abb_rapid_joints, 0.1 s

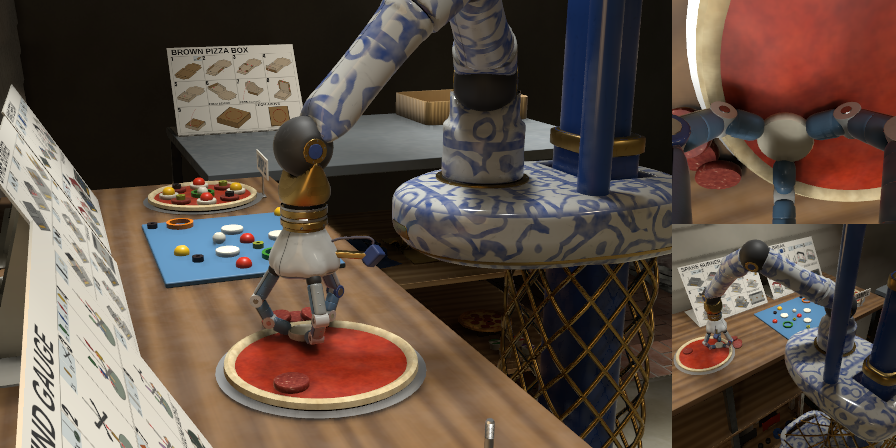R joints -59 53 -33 95 38 44 -23, 465 291 16, 1 -1 -100, 85 53 0, 35, tips 0 -24 133, 22 13 132, -23 13 132. Torso joints 522. Base. Camera 743 1281 459, -30 -91 -27, -95 31 -1
MoveAbsJ [-59.0,52.9,-32.7,94.9,37.5,43.6,-22.9], vmax, fine, tool0;
g_MoveTo 35.1;
Set_thumb [0.0,-24.4,132.5];
Set_index [22.5,13.2,132.1];
Set_middle [-22.6,13.2,131.9];
Set_torso [522.1];
Set_base [0.0,0.0,0.0];

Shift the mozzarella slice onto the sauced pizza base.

MoveAbsJ [-59.1,53.0,-32.8,95.1,37.7,43.6,-22.2], vmax, fine, tool0;
g_MoveTo 34.3;
Set_thumb [0.0,-25.4,132.5];
Set_index [23.5,13.2,132.1];
Set_middle [-23.6,13.2,131.9];
